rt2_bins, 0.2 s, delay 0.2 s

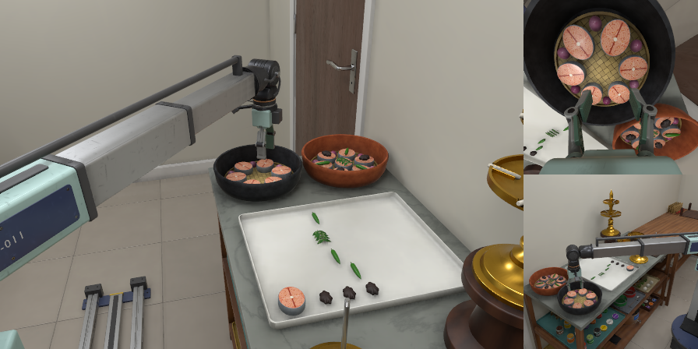R 782 -618 103, 0 0 -100, 84 -54 0, 61. Base. Camera -326 -384 647, 86 -17 -48, -21 -98 -3

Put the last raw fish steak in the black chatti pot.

0 90 133 129 128 128 108 92 128 128 128
